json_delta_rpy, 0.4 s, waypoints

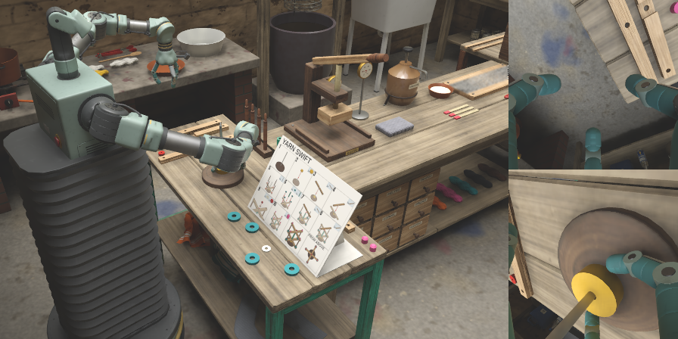R 546 -88 811, 2 53 -85, -54 -71 -46, 102, tips 0 -85 146, 20 11 144, -60 33 150. L 575 391 991, 0 0 -100, -12 -99 0, 72, tips 0 44 147, 38 -22 146, -38 -22 146. Base. Camera -444 -1514 1959, 51 65 -56, 78 -62 -1

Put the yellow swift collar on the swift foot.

{"right": {"position": {"x": 0.3, "y": -0.7, "z": -1.5}, "rotation": {"roll": 0.0, "pitch": 0.1, "yaw": 0.0}, "grip": 0.69, "thumb": {"thumb_x": 0.0, "thumb_y": 0.4, "thumb_z": 0.4}, "index": {"index_x": -7.1, "index_y": -0.8, "index_z": 3.1}, "middle": {"middle_x": 0.7, "middle_y": -0.4, "middle_z": 0.1}}, "left": {"position": {"x": 0.1, "y": 0.1, "z": -0.1}, "rotation": {"roll": 0.1, "pitch": 0.0, "yaw": 0.0}, "grip": 0.51, "thumb": {"thumb_x": 0.0, "thumb_y": 0.3, "thumb_z": 0.0}, "index": {"index_x": 0.3, "index_y": -0.3, "index_z": 0.0}, "middle": {"middle_x": -0.3, "middle_y": -0.3, "middle_z": 0.0}}}
